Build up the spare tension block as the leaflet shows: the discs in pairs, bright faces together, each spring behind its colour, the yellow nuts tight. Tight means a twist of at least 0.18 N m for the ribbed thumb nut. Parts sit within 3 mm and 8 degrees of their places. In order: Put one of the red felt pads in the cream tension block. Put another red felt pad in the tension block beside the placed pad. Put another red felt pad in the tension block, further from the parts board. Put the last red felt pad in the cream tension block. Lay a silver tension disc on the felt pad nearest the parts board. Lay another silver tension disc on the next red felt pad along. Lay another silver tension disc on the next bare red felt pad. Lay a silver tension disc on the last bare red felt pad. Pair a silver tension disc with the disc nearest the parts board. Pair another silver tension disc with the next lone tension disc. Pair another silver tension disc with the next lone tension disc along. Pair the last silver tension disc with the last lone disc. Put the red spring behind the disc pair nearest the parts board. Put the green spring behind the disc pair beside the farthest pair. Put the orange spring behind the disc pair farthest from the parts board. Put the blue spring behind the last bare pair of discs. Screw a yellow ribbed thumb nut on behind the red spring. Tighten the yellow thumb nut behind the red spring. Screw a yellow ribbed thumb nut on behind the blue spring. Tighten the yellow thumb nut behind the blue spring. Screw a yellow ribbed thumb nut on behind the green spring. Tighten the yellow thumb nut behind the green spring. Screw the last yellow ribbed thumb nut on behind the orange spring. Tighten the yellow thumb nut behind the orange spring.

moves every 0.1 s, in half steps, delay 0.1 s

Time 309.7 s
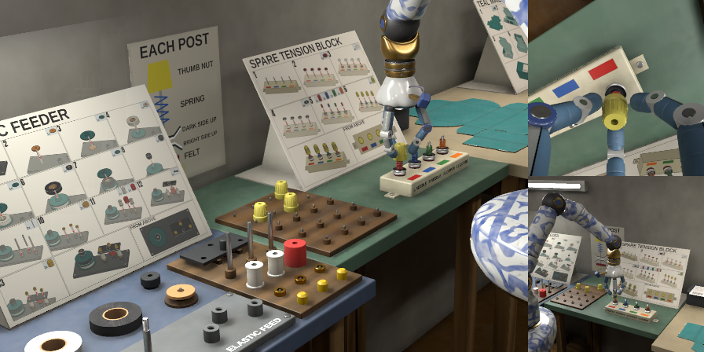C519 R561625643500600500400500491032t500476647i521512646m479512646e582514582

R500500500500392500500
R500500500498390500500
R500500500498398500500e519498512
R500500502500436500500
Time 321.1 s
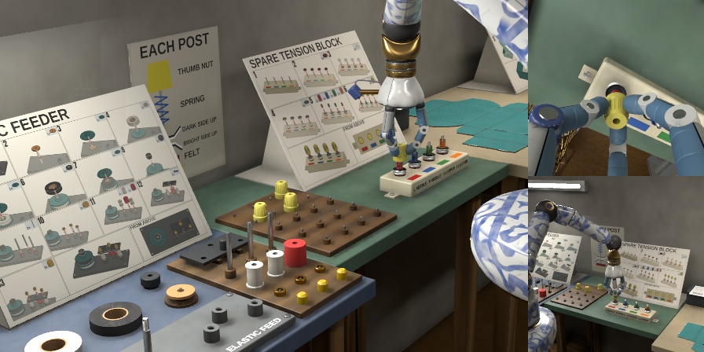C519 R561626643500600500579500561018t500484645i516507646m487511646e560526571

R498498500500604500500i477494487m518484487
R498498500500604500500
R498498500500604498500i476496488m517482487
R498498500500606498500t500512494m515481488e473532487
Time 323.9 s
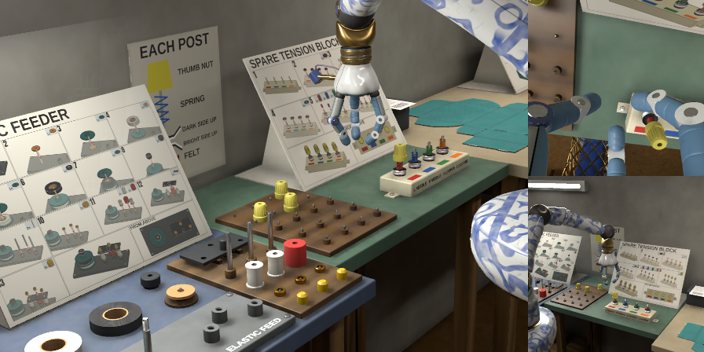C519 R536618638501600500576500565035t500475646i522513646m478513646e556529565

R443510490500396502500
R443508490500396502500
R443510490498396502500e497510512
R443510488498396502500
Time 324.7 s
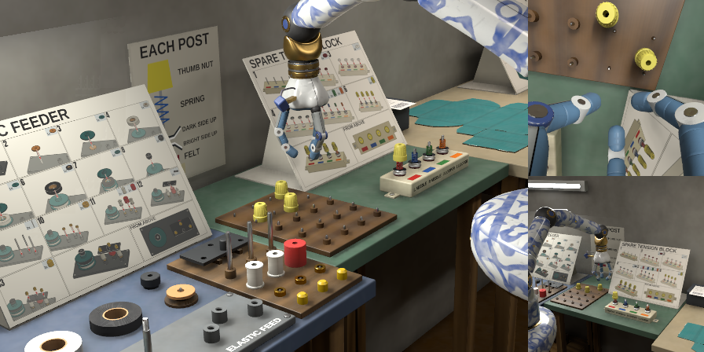C519 R511623633501600500435500576035t500475646i522513646m478513646e555533571

R449522490500436502500
R463528492500464502500
R480532496500486500500
R494526499500496500500
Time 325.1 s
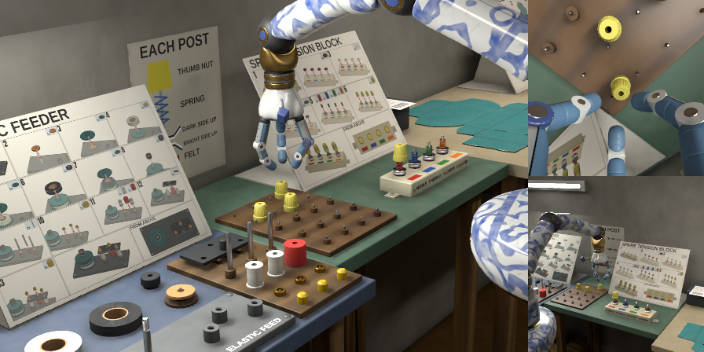C519 R501628631500600500410500544035t500475646i522513646m478513646e552540574

R498516500
hold
R502502500
hold
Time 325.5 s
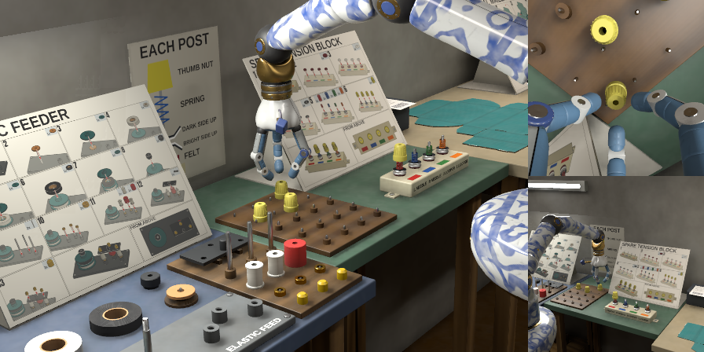C519 R501631631500600500410500543035t500475646i522513646m478513646e552541574

R500500500
hold
R500504500
R500510500
R500518500e494512497
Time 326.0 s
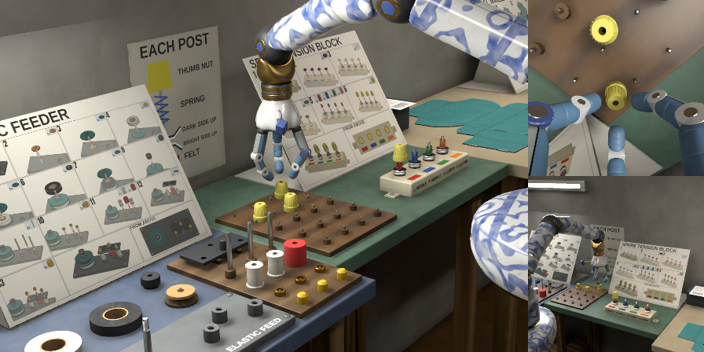C519 R501632631500600500410500543035t500475646i522513646m478513646e552541575

R500522500e492514497
R500522500
R502520500
R502516500
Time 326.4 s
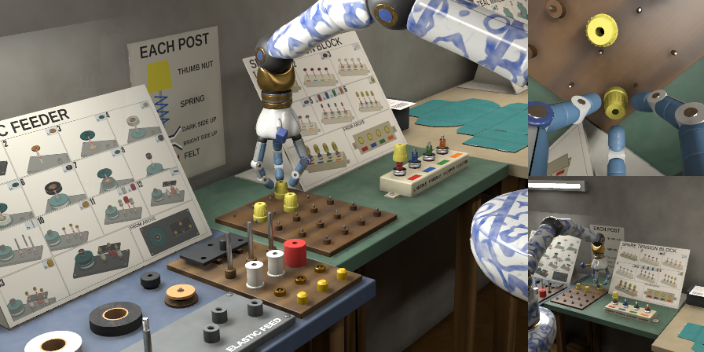C519 R501637631500600500410500543035t500475646i522513646m478513646e550544575

R500508500
hold
R500500500
hold
hold
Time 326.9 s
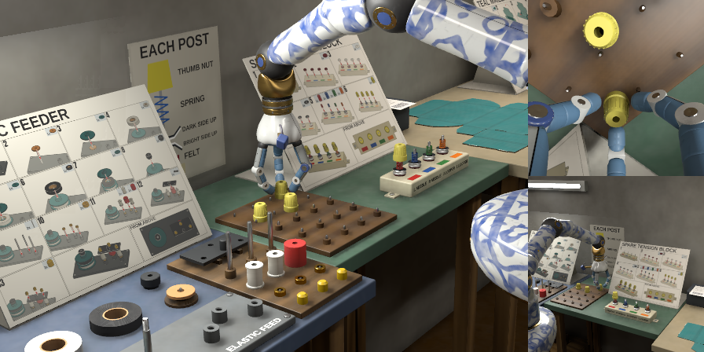C519 R501639631500600500410500543035t500475646i522513646m478513646e550545575

Rt500503500i496498500m503497500
hold
Rm503497500
Rt500503501i496498500m504498500
Rt500503500i496498500m504498500
Rt500504500i496498500m504498500
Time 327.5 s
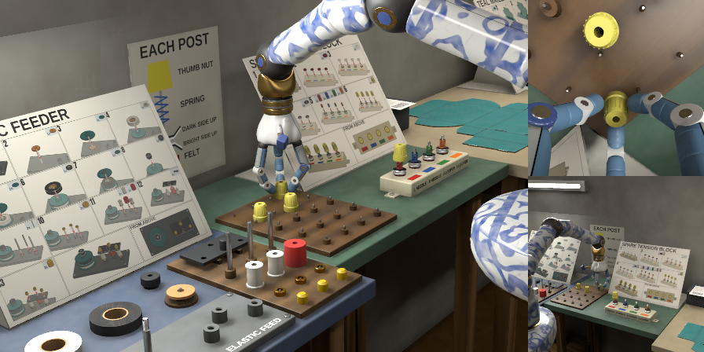C519 R501639631500600500410500543026t500479646i518510646m482510646e550545575

Rt500505500i496498500m504498500
Ri500499500m502499500
Rt500502499i496497498m505497498
Rt500506497i490494495m510494495
Rt500509495i485491492m514492492
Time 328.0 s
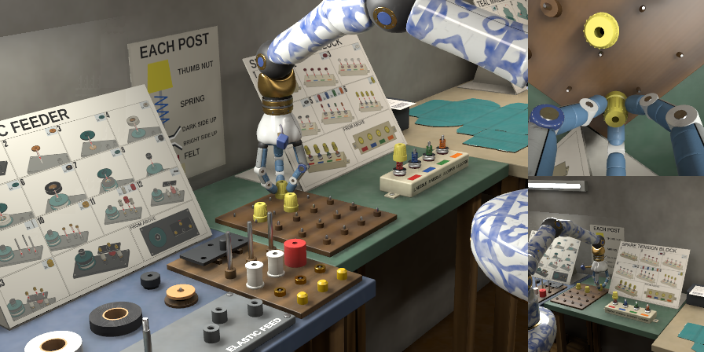C519 R501638631500600500410500543021t500481647i516510647m484509647e550544575

Rt500510495i487492493
R500496500m512493493
R500490500i488493493
R500478500
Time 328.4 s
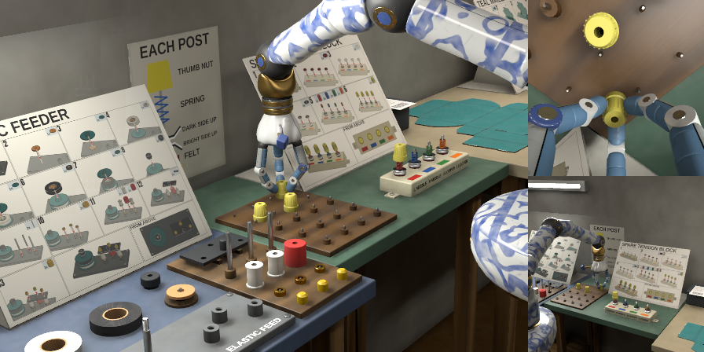C519 R501638631500600500410500543018t500482646i515508646m486508646e550544575

R500466500
R502456500500498500500
R506444503500496500500
R519438506498480500500
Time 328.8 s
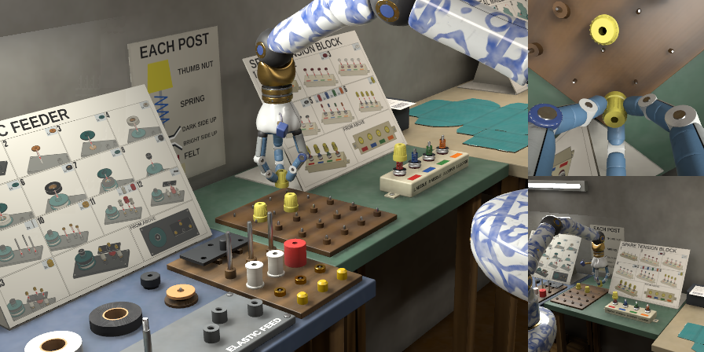C519 R501630631500600500409500542018t500482646i514508646m486508646e552539574

R543438515498456500500
R568448524498436500500
R587464528500418500500
R597476531500408500500e555446514
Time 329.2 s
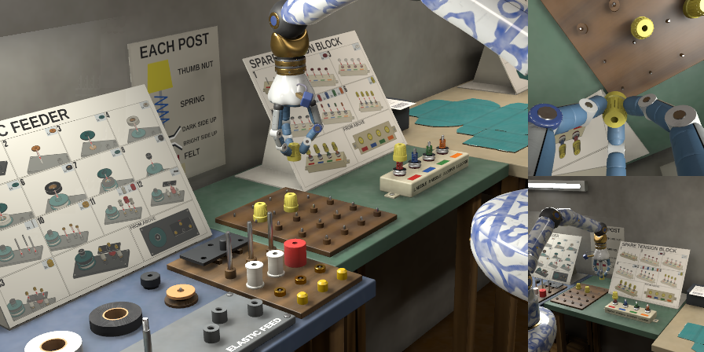C519 R512618635499600500400499507018t500482646i514508646m486508646e562527576

R601480533498406498500
R599482533498406498500m511492494
R599484533498406498500
R601484532500406500500
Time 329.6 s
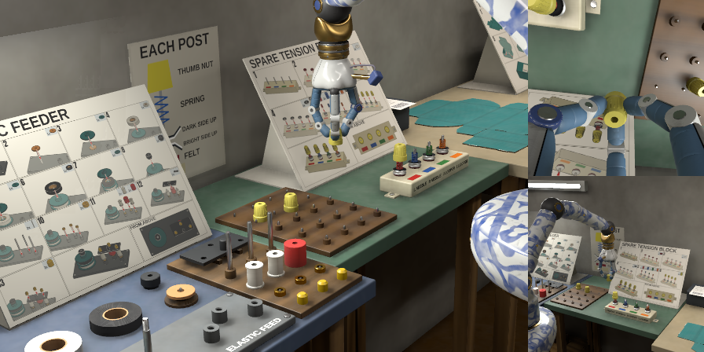C519 R534614643499600500420500440018t500482646i514508646m486508646e575518580

R601484533500406500500
R597484531498410500500
R589486530498416498500
R579488527500432500500
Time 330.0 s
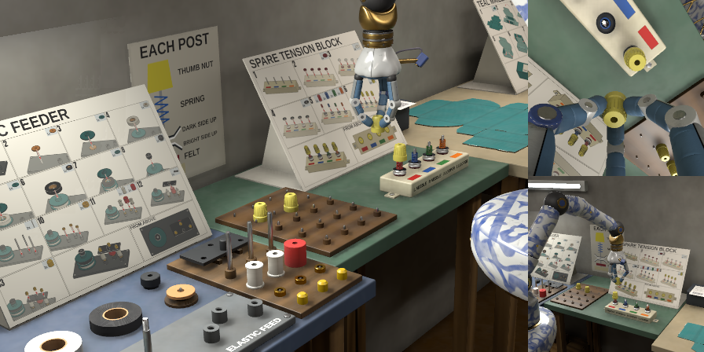C519 R555611650499600500477500403018t500481646i514508646m486508646e589512585

R570496522500452500500e531492510
R554508518500472498500
R533522512500488498500
R515526506500496500500
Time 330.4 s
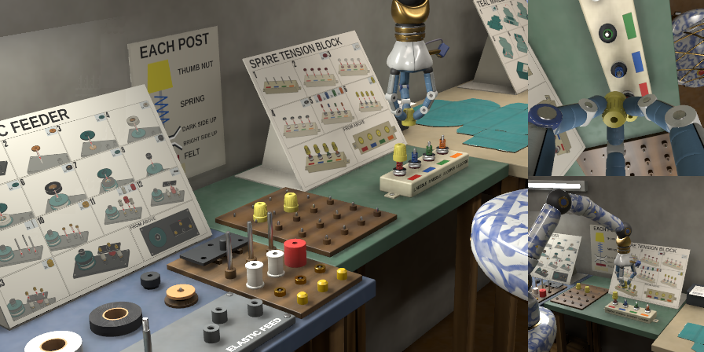C519 R569611654500600500509500400018t500481646i514508646m486508646e594511587

R506520501
R500512500i489493494
hold
hold
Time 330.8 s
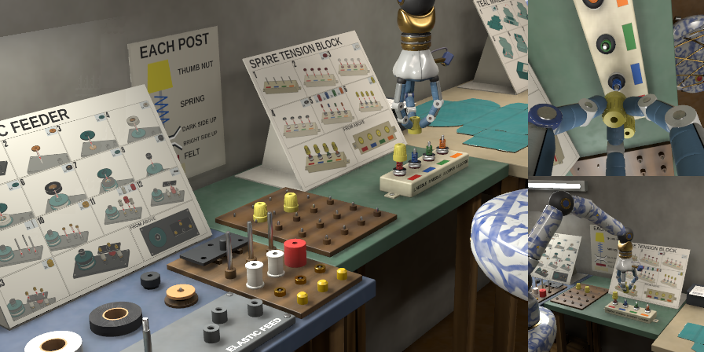C519 R570615655500600500510500400018t500481646i514508646m486508646e594512588

R500500498
hold
R500502498
R500504496
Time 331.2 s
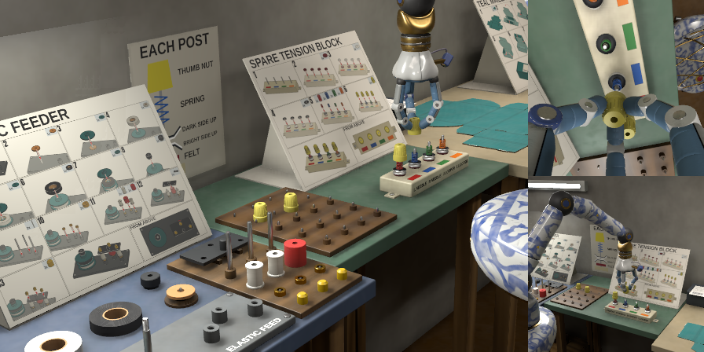C519 R570615655500600500510500400018t500481646i514508646m486508646e594512588

R502510496e508500505
R502518498e509504509
R502524498t500510495i490492494e507506513
R500526498e504508515
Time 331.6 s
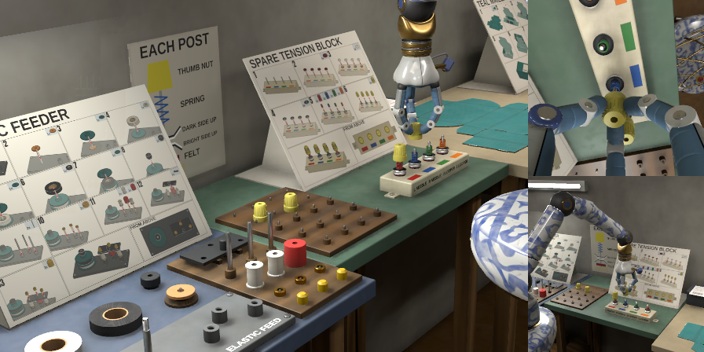C519 R570619654500600500510500400018t500481646i514508646m486508646e596513590

R500524500e505508513
R500518500e505506511
R500510500e505504507
R500508500e507504507
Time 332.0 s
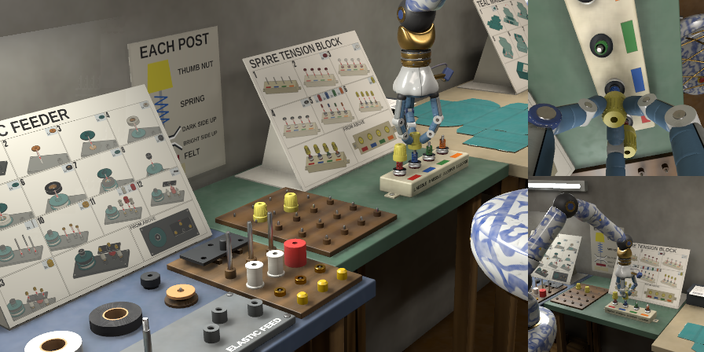C519 R571623654500600500510500400018t500481646i514508646m486508646e597514592

R500508500e505504507
R500508500
hold
R500504500
hold
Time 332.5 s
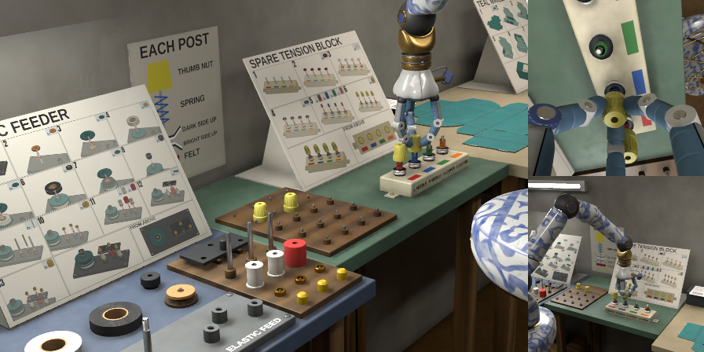C519 R570624654500600500510500400018t500481646i515508646m486508646e597515593

hold
R500502500500546500500t500512494i487492493m513491492
R498502500500590500500t500515493i484490491m516489490
R498502498500608500500i483490490m516488489
R498502498500610498500
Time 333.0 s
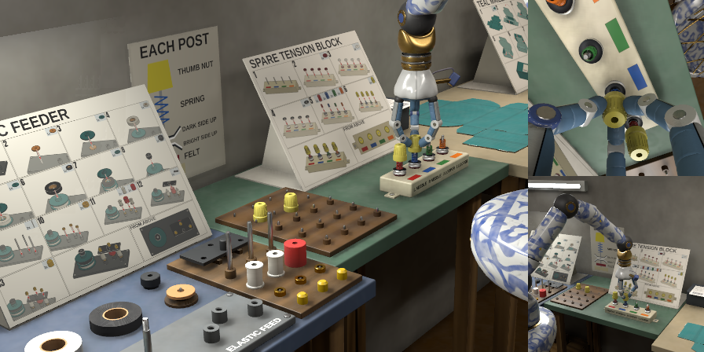C519 R570624654499600500468500405018t500482646i515508646m487508646e594515592

R498502500500610498500
R498502500500610500500
R500502500500610500500
R500502498500610500500e465510488
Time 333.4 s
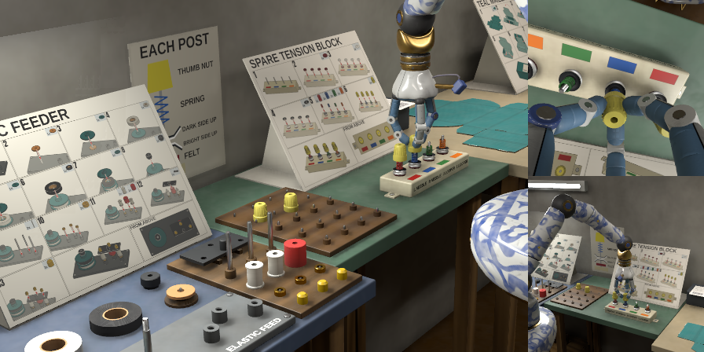C519 R570624654500600501408500460018t500481646i514508646m486508645e588516589

R498502498500610500500
R498502500500610500500
R498502500500610500500
R500502500500612500500
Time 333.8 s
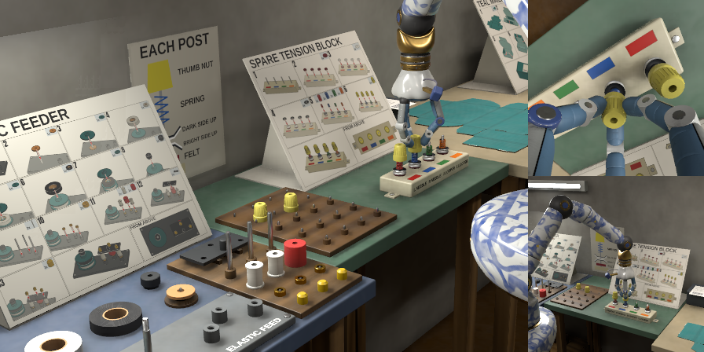C519 R570625655500600500408500540018t500481646i514508645m486507645e581518587

R500500498500608500500
R498500498500610500500
R498502500500610500500e463518488
R498500500500610500500
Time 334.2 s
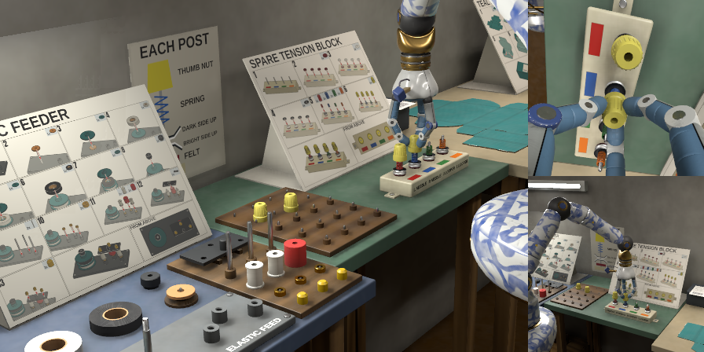C519 R570625655500600500467500594018t500482646i513508645m486508646e575521585

R498500500500610500500
R500500498500610500500t500516492
R498500498500610500500i485489490
R498500498500610500500e465526488
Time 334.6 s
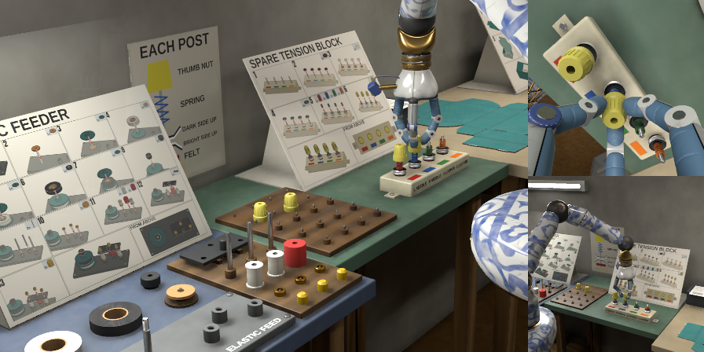C519 R571625655500600500546500589018t500482645i514508645m486508646e569525583

R498500500502610498500
R498500500502610498500
R498500500500610500500
R498500500500608500500
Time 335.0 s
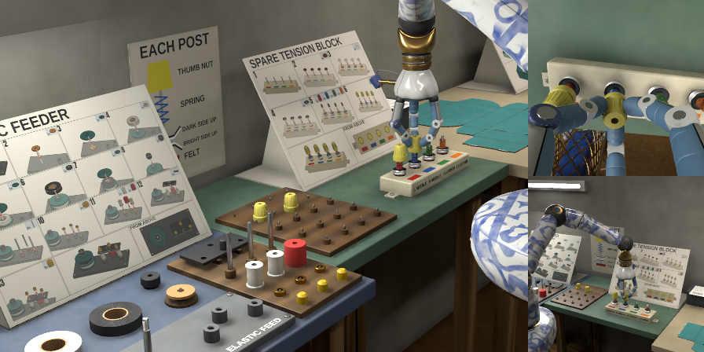C519 R571625655500600500597500526018t500482645i514508645m486508646e562530581

R498500500502610500500
R498500500502610500500e471530489
R498500500500608500500
R498500500500608498500
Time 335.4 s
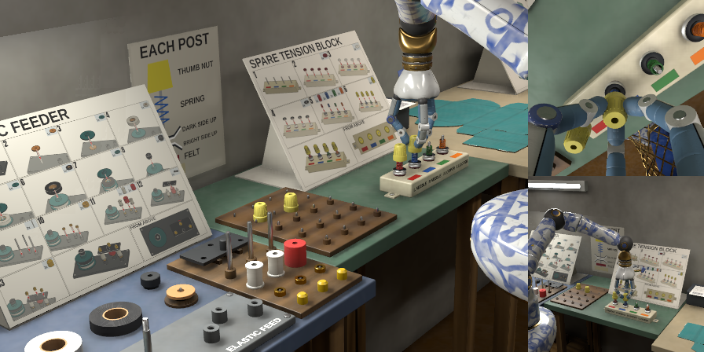C519 R571625654500600500584500446018t500482645i514508646m486508646e557536579

R498500500500610500500
R498500500500602500500
R500500500500562500500e486520496
R500500500500522500500
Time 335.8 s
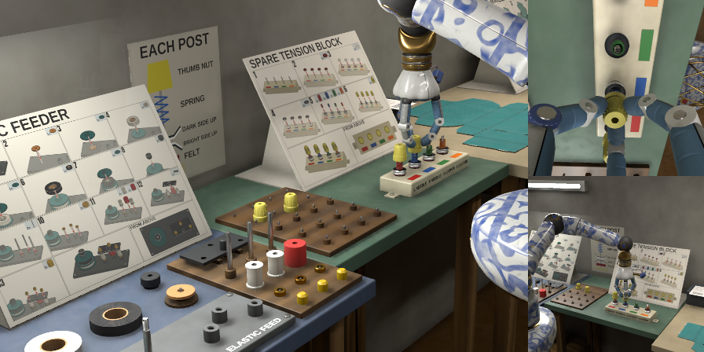C519 R570625654500600500525500403018t500482645i514508646m486508645e553541578

hold
hold
R498498502500502500500t500508497i492494496m508493496
R496498502500504500500t500501500i499500500m501500500
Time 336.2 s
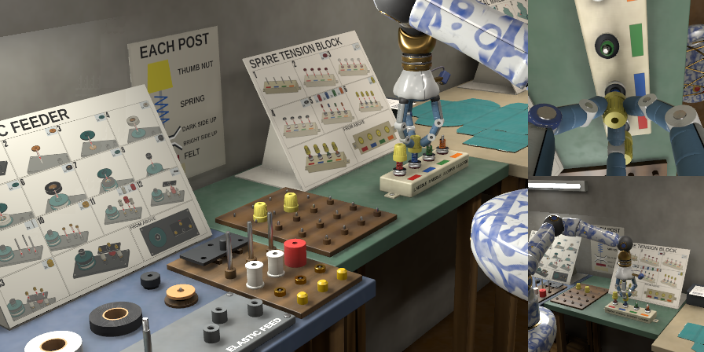C519 R570625654500600500521500402018t500482645i514508646m486508645e553541578

R498498502500498500500t500499500i501500500m499500500
R498500502500484500500t500498500i501500500m498500500
R498500502500448500500t500498499i501500499m498500499
R500500500500410500500t500497499i501500499m497501499
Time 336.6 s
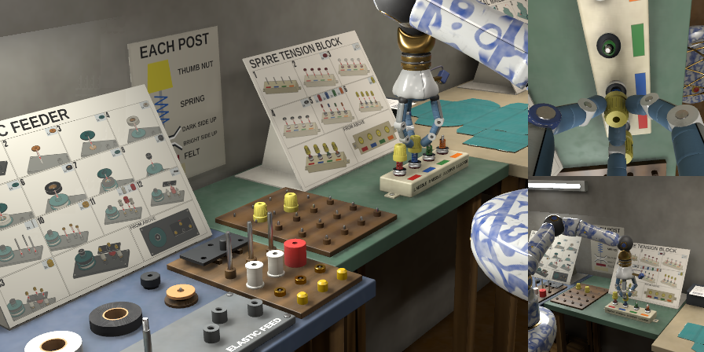C519 R570625654500600500530500404022t500480646i517511647m485510646e554540578

R500500500500394500500t500498500i501499499m498501500e518476504
R500500500500390500500t500499500
R500500500500388500500
R500498500500390500500
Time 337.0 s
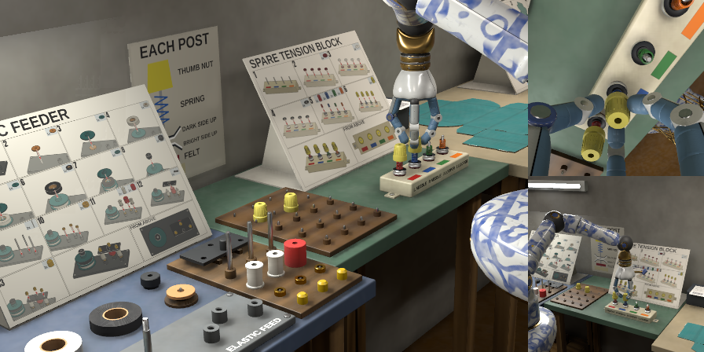C519 R570625654500600500589500454027t500478645i519511646m483510646e559534579

R500498500500390500500e521476506
R500500498498390500500t500499501i501501500m498501500
R502500498498388500500i502501500
R500498500500390502500m498501500
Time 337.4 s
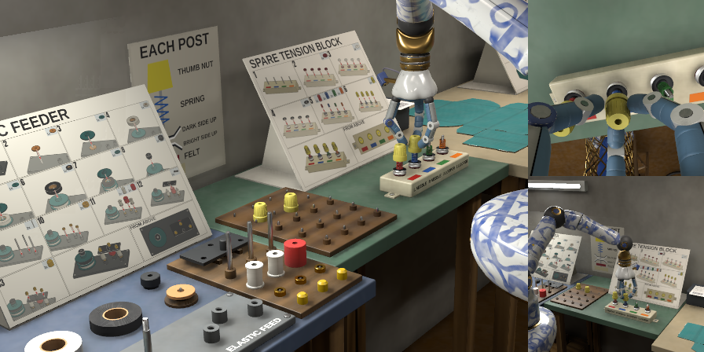C519 R570625654500600500597500525027t500478645i519511646m482510646e562530580

R500500500500390502500t500499500e527478509
R500500500500392500500i501501501m499501501
R500500500498390500500m499501501
R502498500498388500500t500499501
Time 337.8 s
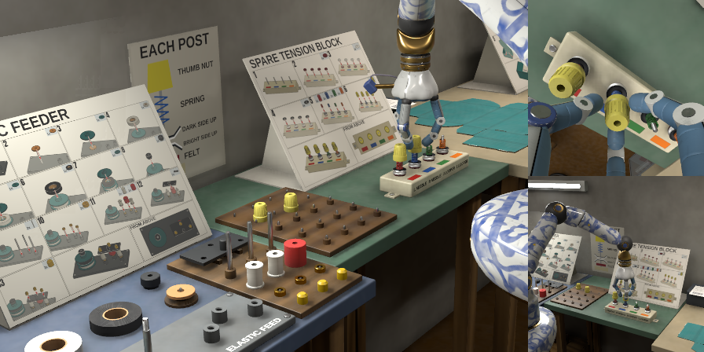C519 R570625654500600500537500593031t500477646i521512646m480512646e571523583

R502500500500390502500
R500500498500390502500e527484509
R500498500500390500500
R500500500498392500500
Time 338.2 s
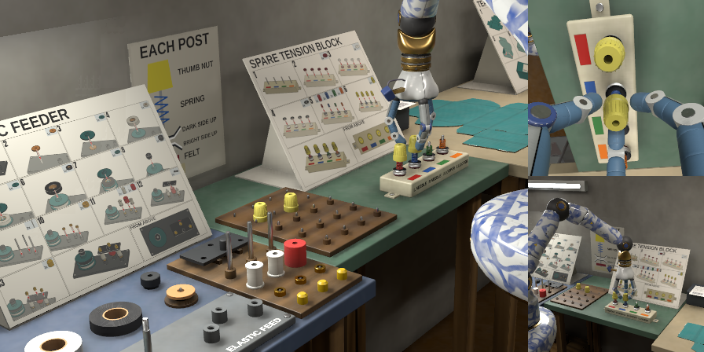C519 R570625654500600500455500589032t500476647i521512647m479512647e577520585

R500500500498392500500
R500500500500388500500
R500498500500390502500
R502500500498392500500
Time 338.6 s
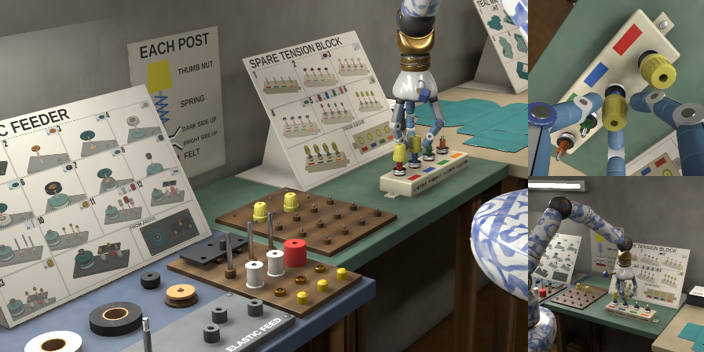C519 R570625654500600500407500536032t500476647i520513647m479512647e582518587

R500502498498390500500e523494511
R498500498500390500500i502499500
R500498500500390502500i501500500
R502500502500398502500
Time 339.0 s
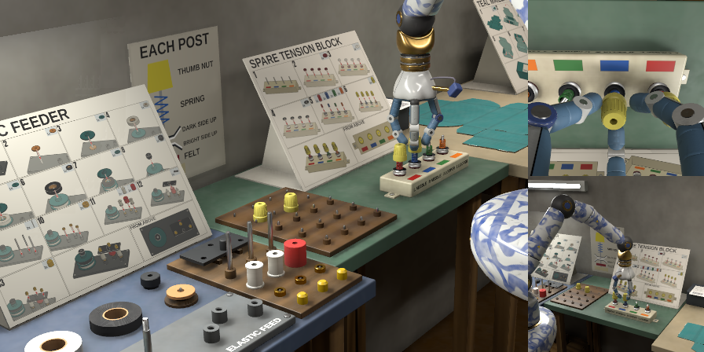C519 R570625654500600500416500446032t500476647i521512647m479512647e590516591

R500500502500438500500
R498500500500478500500
R500500498
hold
